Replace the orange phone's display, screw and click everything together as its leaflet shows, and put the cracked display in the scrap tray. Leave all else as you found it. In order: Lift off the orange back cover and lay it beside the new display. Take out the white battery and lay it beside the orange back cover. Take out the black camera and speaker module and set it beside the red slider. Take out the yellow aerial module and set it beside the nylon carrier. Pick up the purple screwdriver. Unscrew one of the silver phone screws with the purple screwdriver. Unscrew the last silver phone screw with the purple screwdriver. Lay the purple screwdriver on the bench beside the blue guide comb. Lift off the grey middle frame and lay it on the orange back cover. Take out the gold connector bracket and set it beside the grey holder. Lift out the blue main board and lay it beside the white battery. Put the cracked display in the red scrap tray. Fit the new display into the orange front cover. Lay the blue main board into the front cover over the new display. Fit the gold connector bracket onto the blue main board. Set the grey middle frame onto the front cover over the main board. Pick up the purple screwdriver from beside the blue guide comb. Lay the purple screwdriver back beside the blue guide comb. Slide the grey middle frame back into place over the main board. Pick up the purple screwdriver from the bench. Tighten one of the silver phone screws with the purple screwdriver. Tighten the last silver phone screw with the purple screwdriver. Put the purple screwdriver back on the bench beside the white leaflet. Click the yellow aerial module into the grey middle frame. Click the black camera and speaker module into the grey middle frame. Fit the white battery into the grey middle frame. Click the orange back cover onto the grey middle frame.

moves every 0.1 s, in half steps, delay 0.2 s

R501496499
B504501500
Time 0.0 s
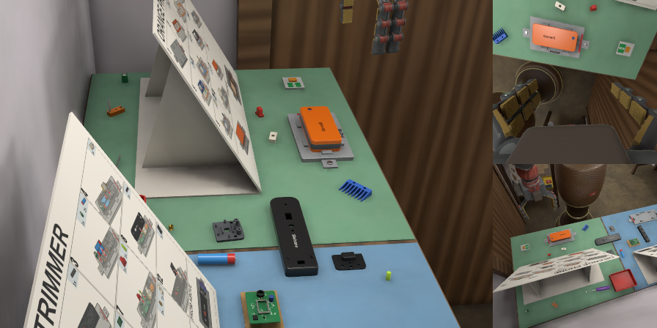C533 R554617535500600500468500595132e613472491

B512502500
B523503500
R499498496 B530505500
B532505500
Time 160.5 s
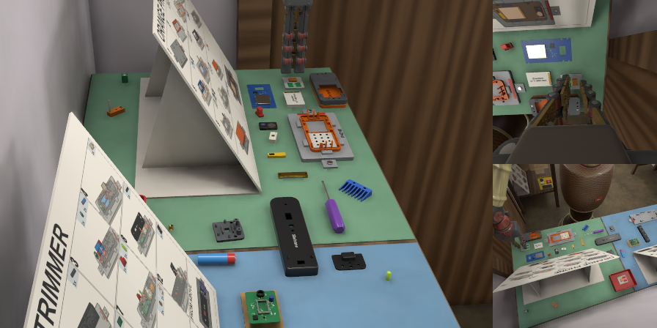C533 R526643570500600500491500600020e581504513

hold
R501498499
hold
hold
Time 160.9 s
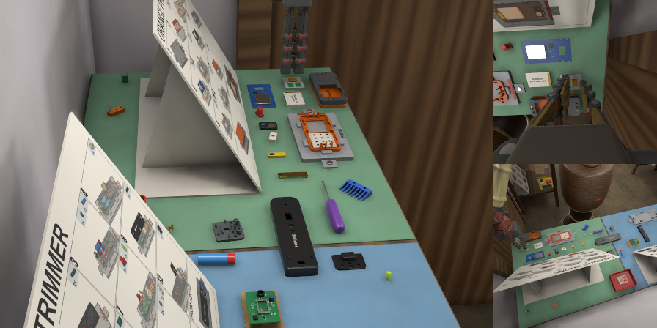C533 R526643570500600500491500600020e581505513

R503510497500498500500
R501524496
R501530496
R501520499
R503510500
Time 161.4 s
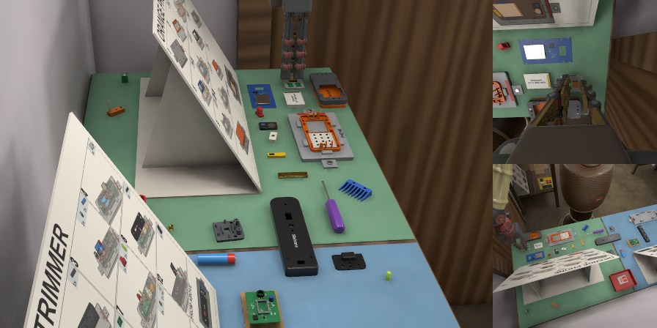C533 R526648570501600500490500599020e580507514

R504504499
hold
hold
R504500499
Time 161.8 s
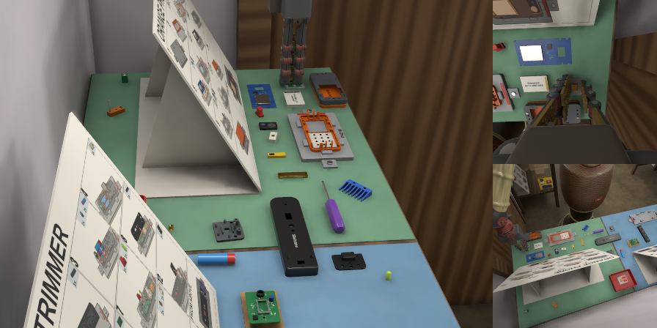C533 R526649570500600500490500599020e580508514

R504496499500500500490
R504496499500500500490
R503496497500500500490
hold
R501496499500500500492
hold
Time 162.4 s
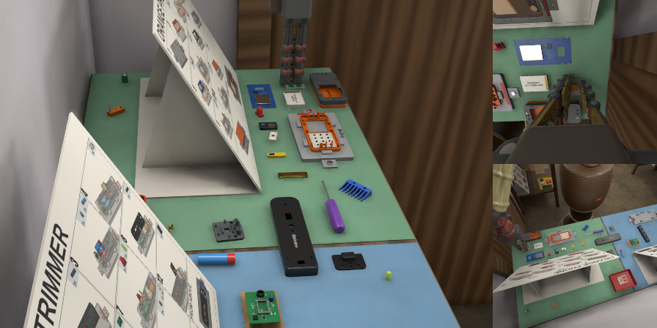C533 R526649570500600500490500599012e580508514

hold
hold
hold
hold
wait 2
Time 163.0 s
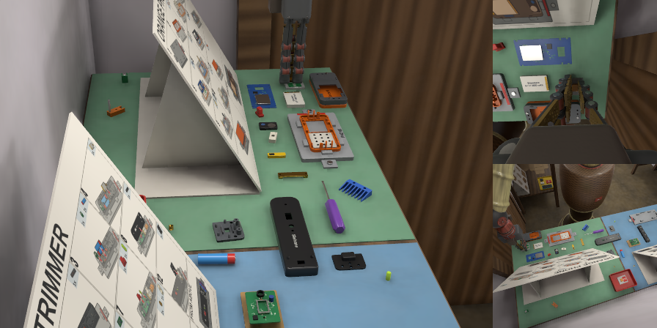C533 R526649570500600500490500599011e580508514

hold
hold
R503456494
R506422486
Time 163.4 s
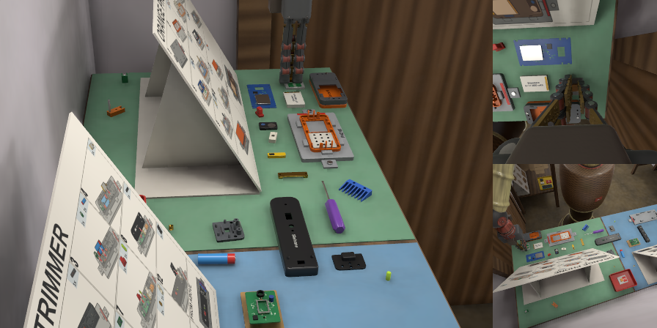C533 R526649570500600500490500599011e580508514

R508424456
R517464420
R517490400
R516494398
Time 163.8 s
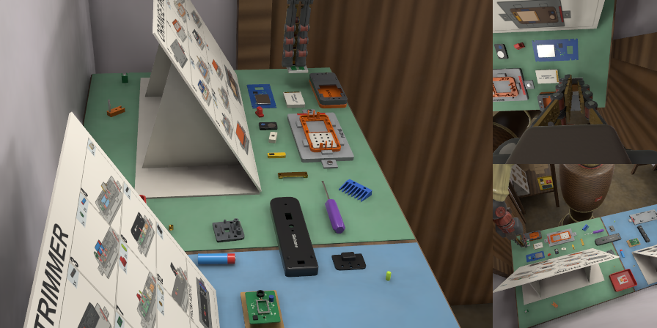C533 R528638561500600500490500599011e583497507

R519496399
R522498399
R519496399
R519498401
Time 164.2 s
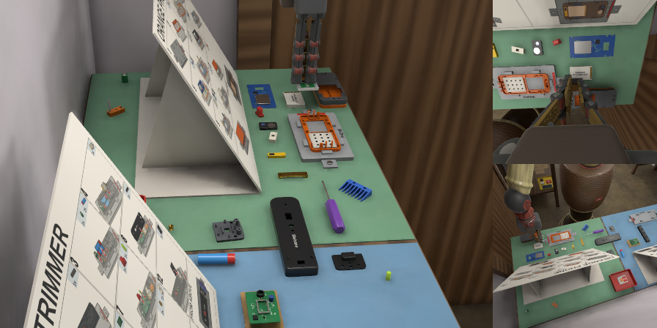C533 R531638541500600501490499599011e585490496

R516514418
R512530441
R506528469
R503514489
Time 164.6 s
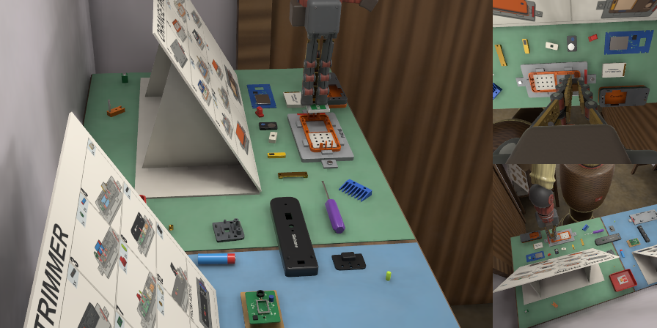C533 R533640525500600500490500599011e585487490

hold
hold
hold
hold
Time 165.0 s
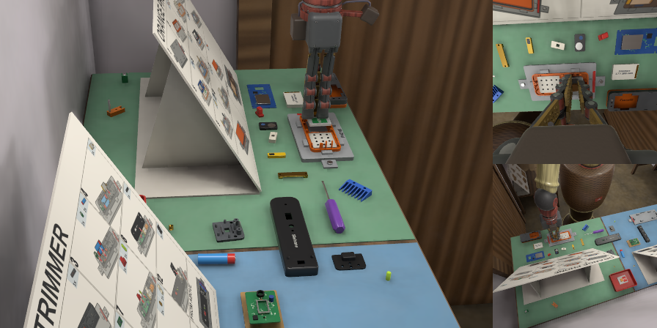C533 R533643523500600500490500599011e584488489

hold
R500500500500500508500
R500502500500502514500
R503502500498502513500
R504500499498500507500
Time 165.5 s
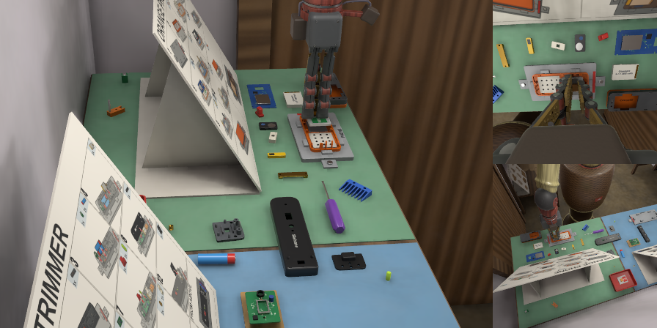C533 R533644523498600500490500599011e584488489

R506500500
R507500499
R504500499500500494500
R501500499503500489500
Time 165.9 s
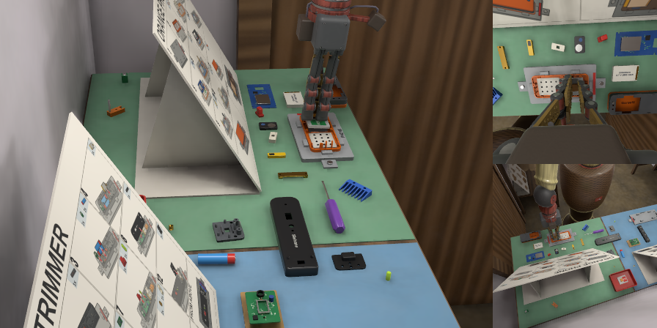C533 R533645523493600499490500600011e586488490

R499502499503500489500
R499504499503500492500
R501504499
R500502500
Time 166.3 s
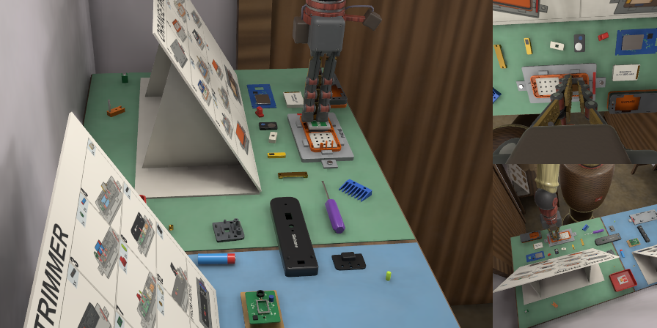C533 R533645523498600500490500600011e583489490

R503502500
R501502499
hold
R501502499
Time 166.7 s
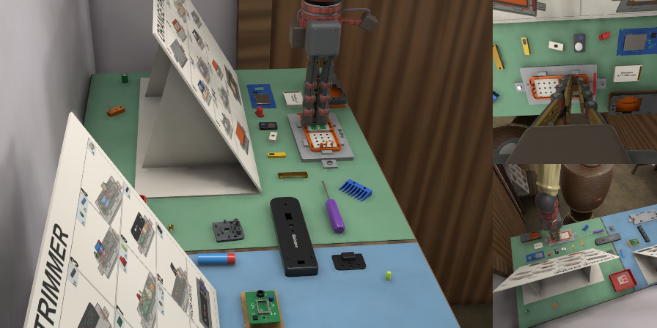C533 R533647523500600500490500600011e582491490

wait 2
R503498497
R503496497500500500510
R503496497500500500504
hold
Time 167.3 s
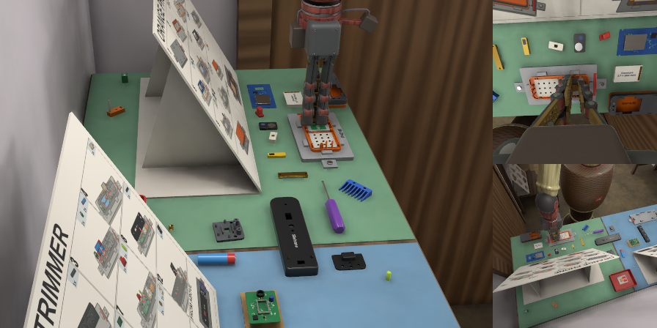C533 R533647523500600500490500600011e582491490

hold
R501496499
hold
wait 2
R503480500
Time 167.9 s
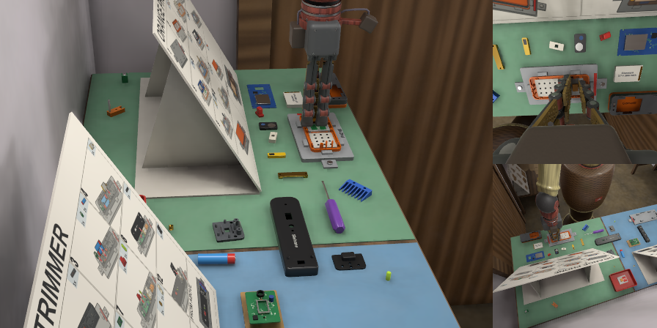C533 R533647523500600500490500600015e582491490

R501462501500496500518
R491450514500478500500
R483456525500456500500
R470472540499434501500
R464488549500420500500
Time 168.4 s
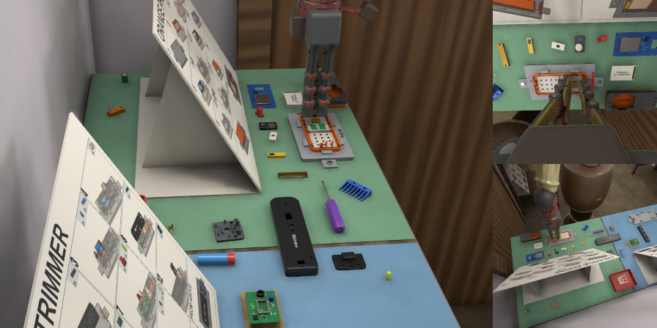C533 R532640524500600500480500598015e584487489

R461496554500414500500
R461498554500412500500
R459496553500412500500
R461496552501412501500
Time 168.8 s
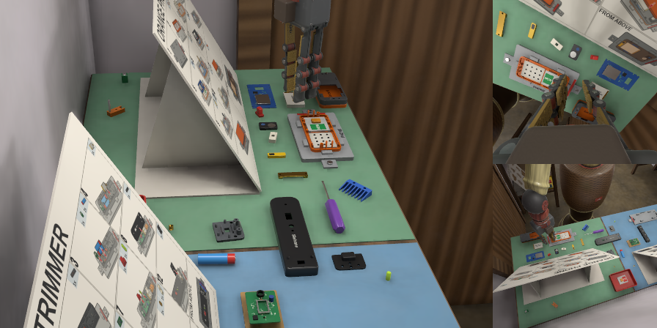C533 R524638535500600500431500573033e581492494

R461496552500412503500
R465500550500414503500
R472516541501432501500
R480530528501454501500
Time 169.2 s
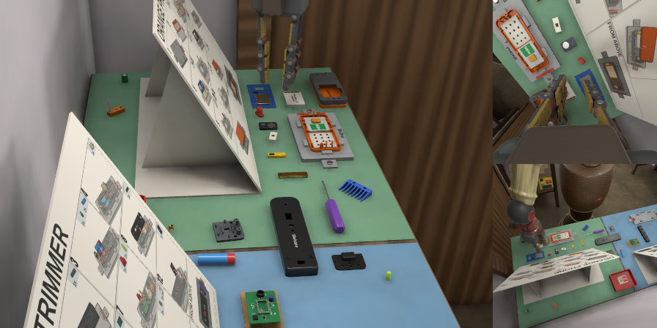C533 R517638544500600500404500527033e578496498

R491530511501476501500
R499516504
hold
R504498499
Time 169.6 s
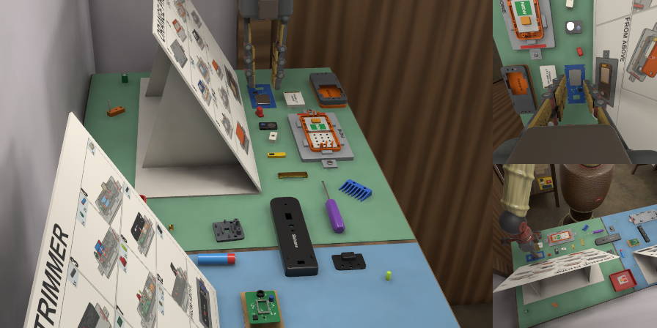C533 R512644551500600500401500490033e574504503

R503498497500500500500
R501498499
hold
R501502499
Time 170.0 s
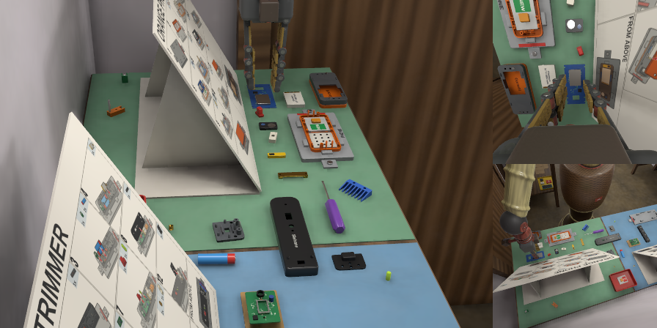C533 R512644551500600500401500490033e573504503

R503516497
R503524497500502500500
R501522499
R501512499
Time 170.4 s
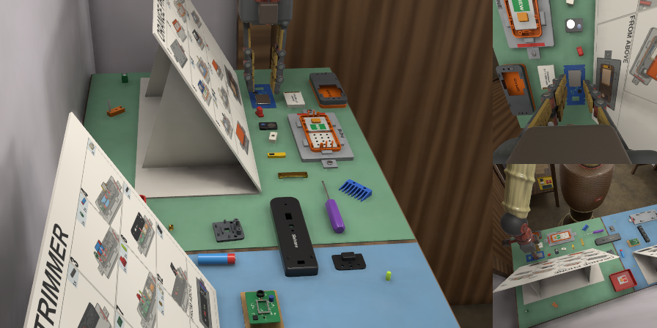C533 R512647551500600500401500490033e572506504

R501508499
hold
hold
R503498500500500500485
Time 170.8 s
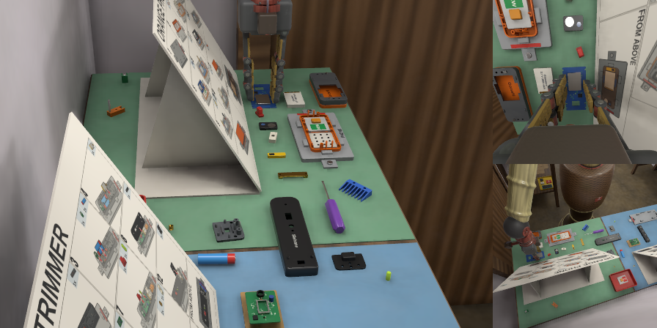C533 R512650551500600500400500491033e572508504

hold
hold
hold
hold
hold
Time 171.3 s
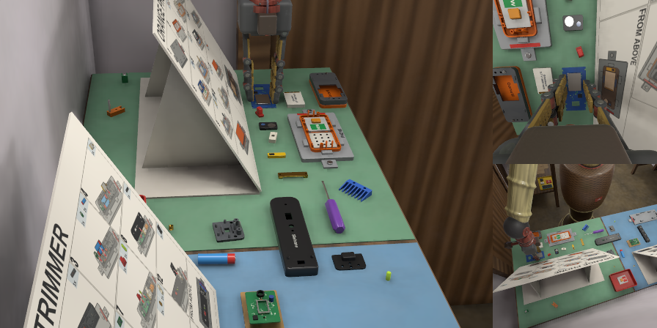C533 R512650551500600500400500491028e572508504

hold
hold
R503498497500500500490
hold
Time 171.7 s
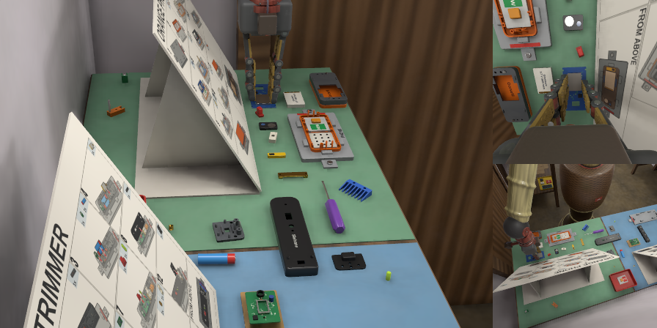C533 R512650551500600500400500491025e572508504

hold
hold
hold
hold
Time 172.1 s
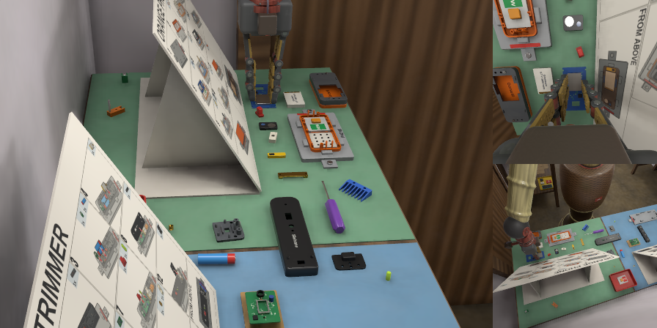C533 R512650551500600500400500491025e572508504

hold
R504458499
R507424493
R520422469
R541456436
R551482418
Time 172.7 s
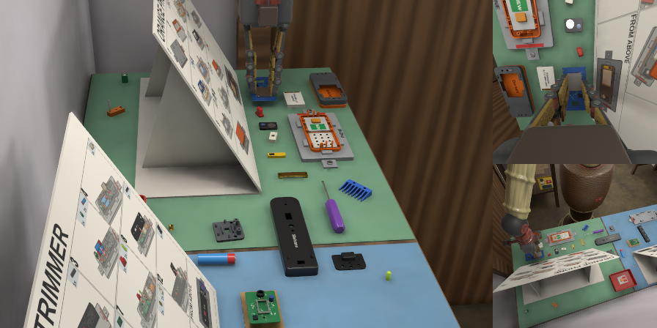C533 R512641550500600500400500491025e576500501

R551490415
R555496413
R555496413500498500500
R557496415
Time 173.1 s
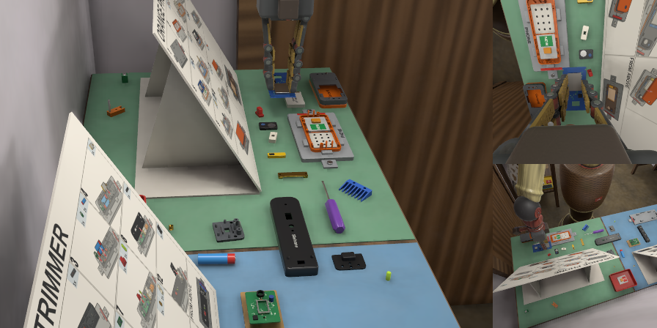C533 R522638534500600500400500491025e581490492

R555500416
R545510429
R535522444
R520522469
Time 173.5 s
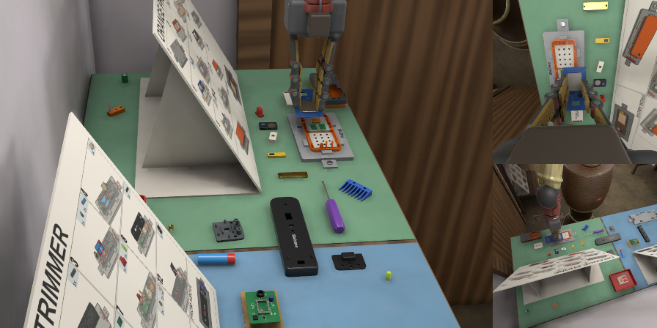C533 R531638519499600501401499490025e585485485

R509514489
hold
hold
hold
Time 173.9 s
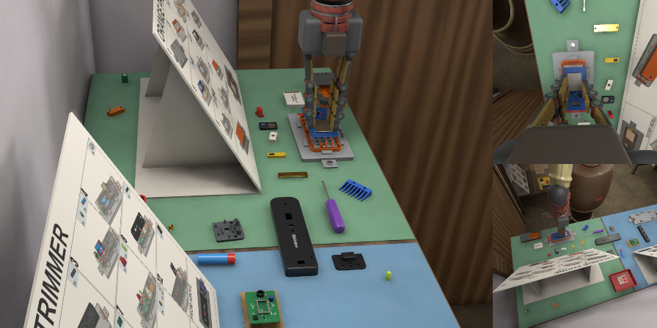C533 R536643511500600500401500490025e585485483

hold
hold
R503500500
R503502500
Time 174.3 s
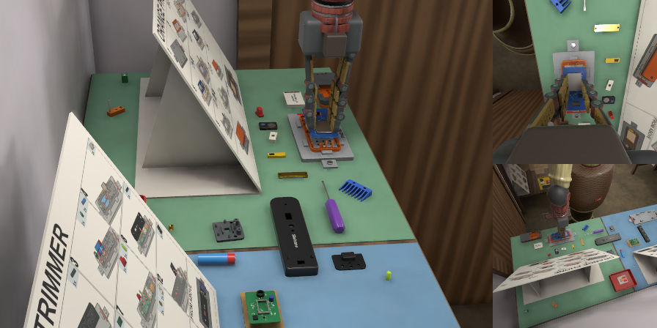C533 R536643511500600500401500490025e585485483

R504504499
R503506497
R503508497
R501508499
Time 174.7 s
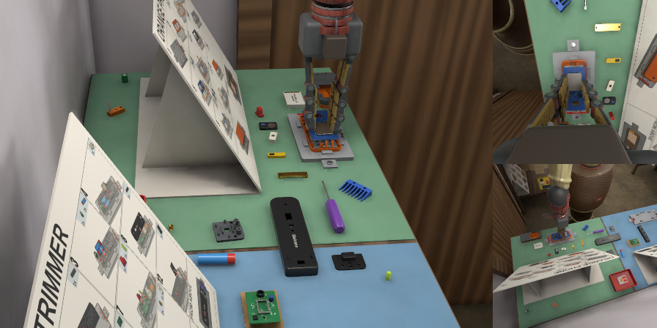C533 R536644511500600500401500490025e584486483

R503506500
R503506500
hold
hold
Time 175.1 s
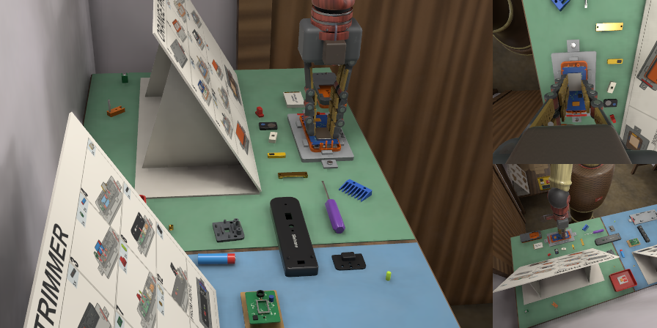C533 R536646511500600500401500490025e583488484

hold
R501496499500500500510
R501496499500500500507
hold
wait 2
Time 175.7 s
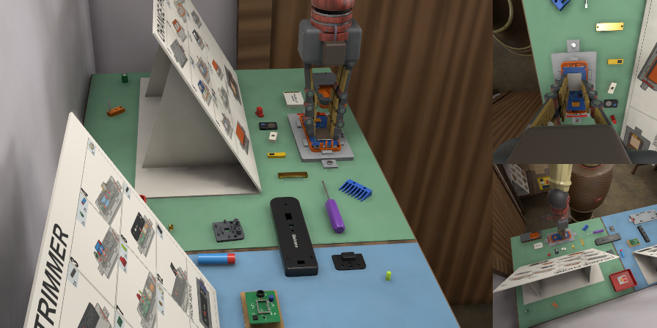C533 R536646511500600500401500490025e583488484

hold
hold
hold
R503482497
R501468496500500500522
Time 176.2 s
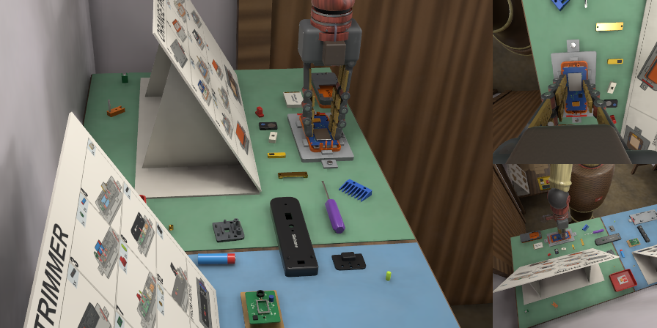C533 R536646511500600500401500490032e583488484

R491456476
R480458453
R467468431
R461486419
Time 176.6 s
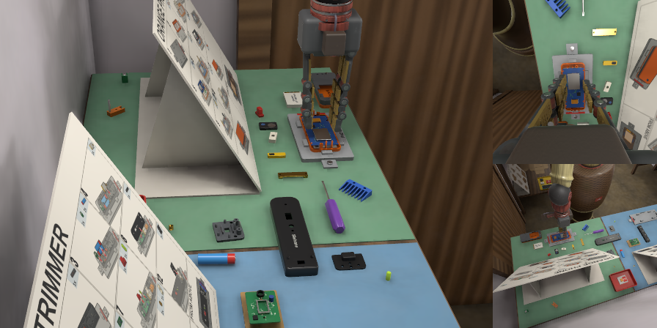C533 R534639507500600500401500490032e586483479

R458496413
R459502417
R470518434
R481534454
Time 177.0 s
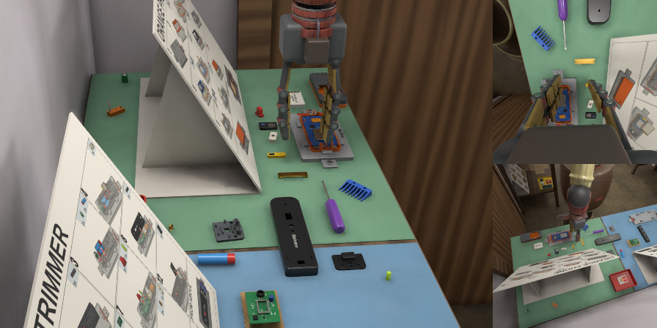C533 R525638490500600501401500490054e582483470

R492532477
R499518493
hold
R504498499
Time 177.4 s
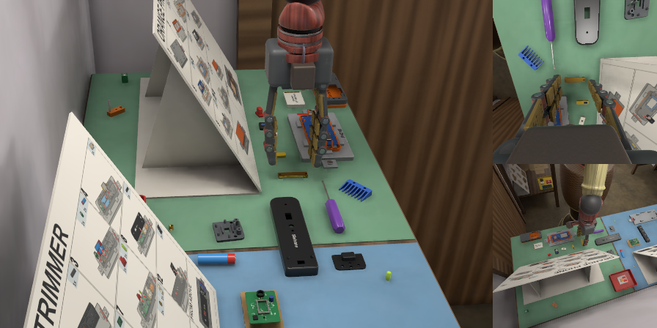C533 R522644484501600500401501490054e577487468

R501496499
hold
hold
hold
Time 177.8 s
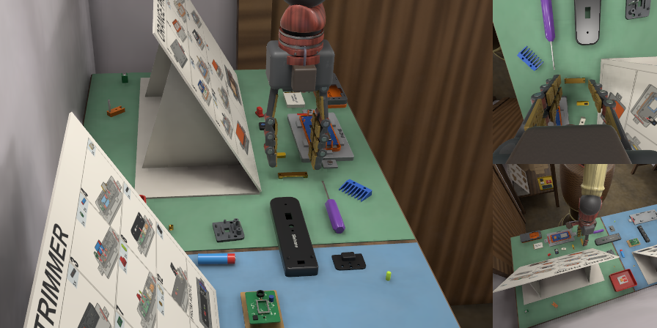C533 R522644484500600500401500490054e577487468

R503508500500502500500
R503520497
R503526497
R501520499
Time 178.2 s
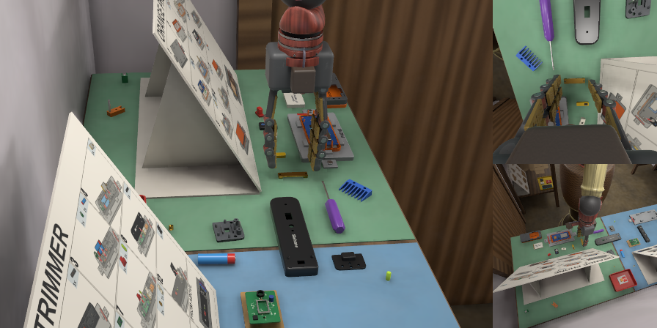C533 R522646484500600500400500490054e576488468

R503512500
R503504500
hold
R501498499
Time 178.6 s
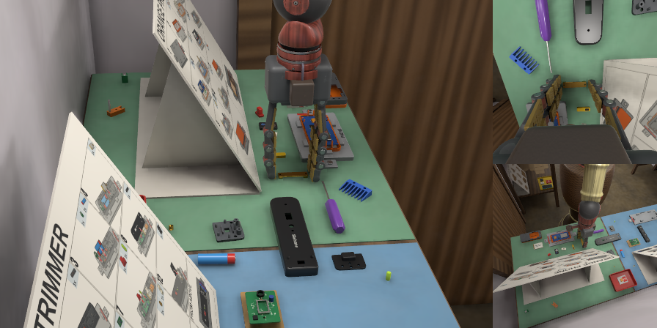C533 R522650484500600500400500491054e573491469

R501498499501500501483
hold
R503498497500500500500
hold
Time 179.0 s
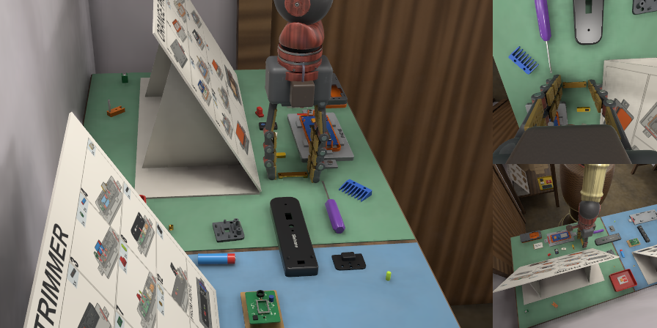C533 R522650484500600500400500491054e574491469

hold
R504498499
hold
hold
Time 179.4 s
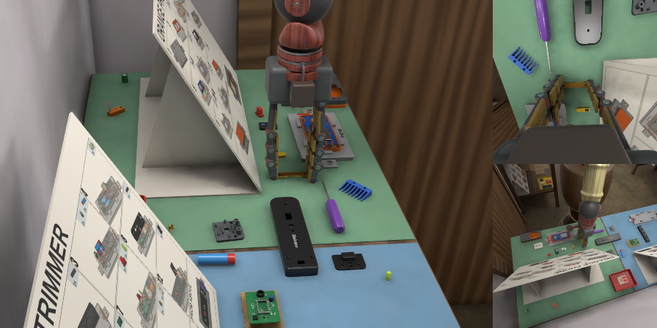C533 R522650484500600500400500491046e574491469

R503498500
hold
hold
hold
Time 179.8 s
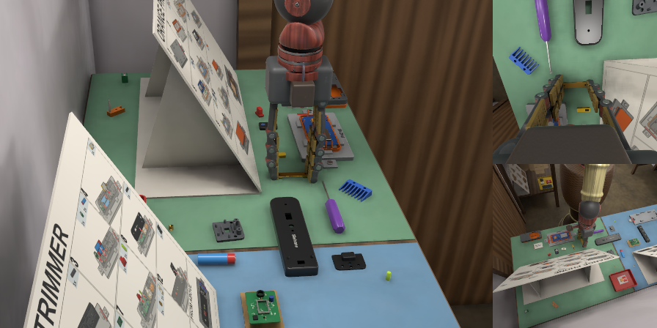C533 R522650484500600500400500491046e574491469

R503454503
R505416511
R515418544
R532460580
R535488605
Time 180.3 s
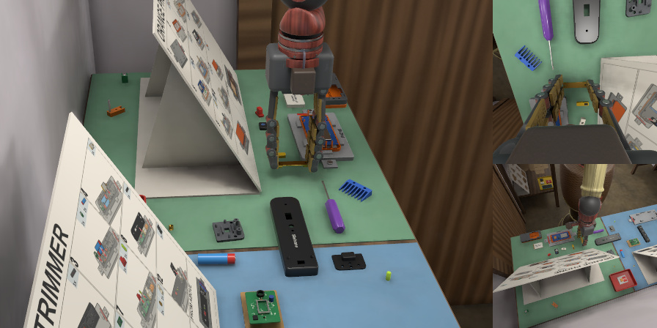C533 R522640485500600500400500490046e581484469

R533496610
R535498608
R535500602
R532514585
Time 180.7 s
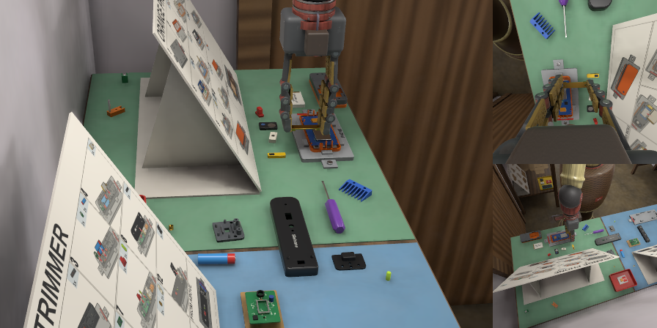C533 R529638506500600499400500491046e584484480

R524530563
R513530534
R505516511
hold
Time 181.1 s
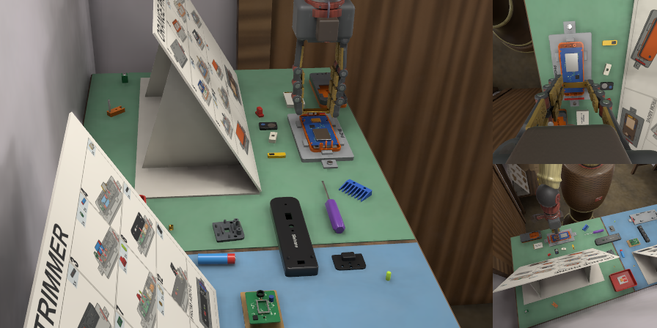C533 R535642522500600499400500491046e584488489

hold
hold
hold
hold
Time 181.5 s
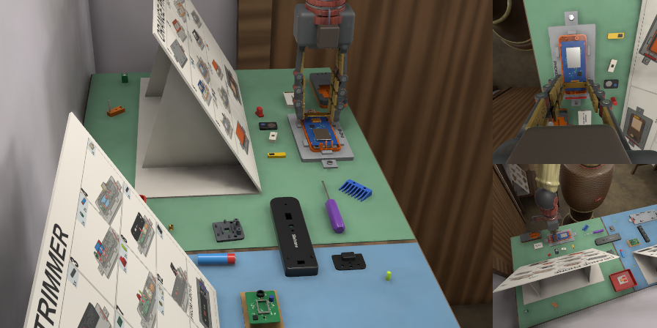C533 R535644523500600500400500491046e584488489

hold
R501500499
R501504499
R501506499
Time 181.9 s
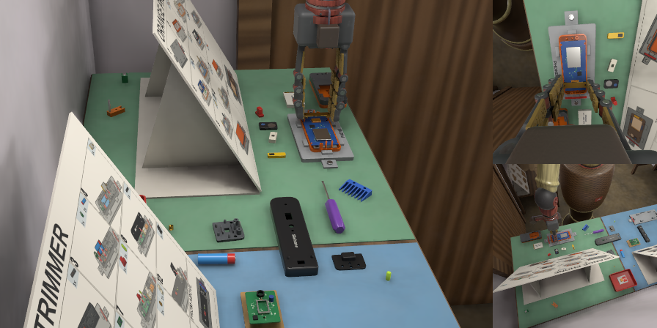C533 R535644523500600500400500491046e584489489

R501504499
R503504500
R504504499
hold
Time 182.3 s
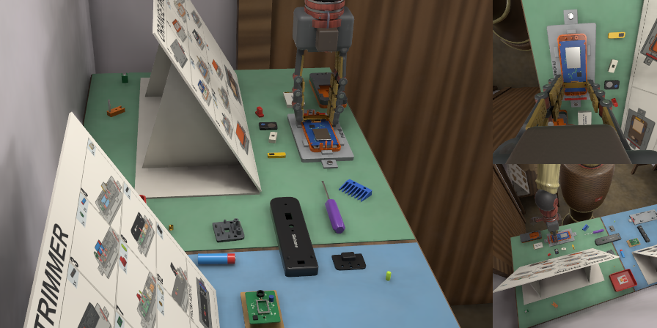C533 R534646523500600500400500491046e583490490

hold
R501506499
R501510499
R501516499
R503520497
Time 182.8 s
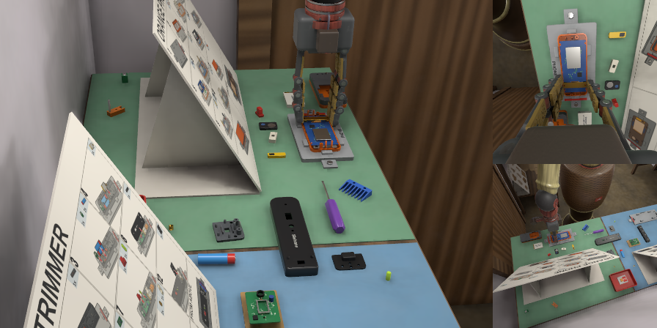C533 R534646523500600500400500491046e583490490

hold
hold
R503508497
R503502497499498501510
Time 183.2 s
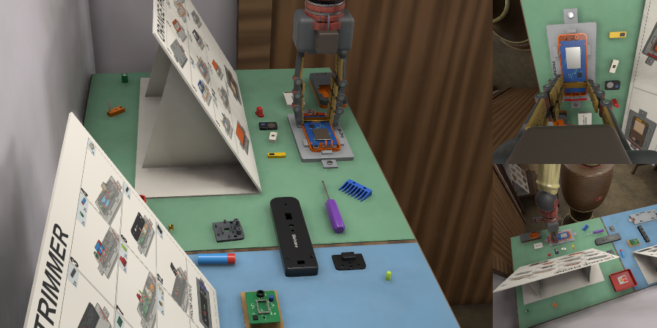C533 R534646523500600500400500491046e582491490

R503500497499498501507
hold
hold
hold
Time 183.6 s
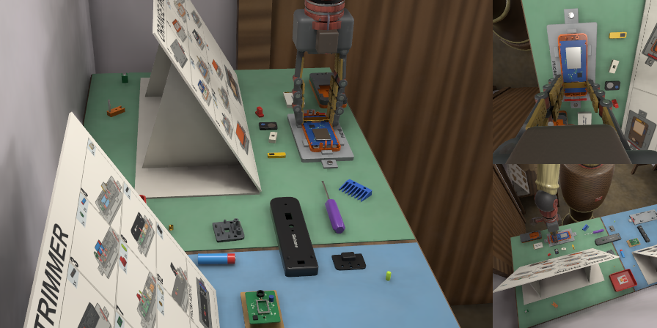C533 R534646523500600500401500490046e583490490

hold
R503494500
hold
hold
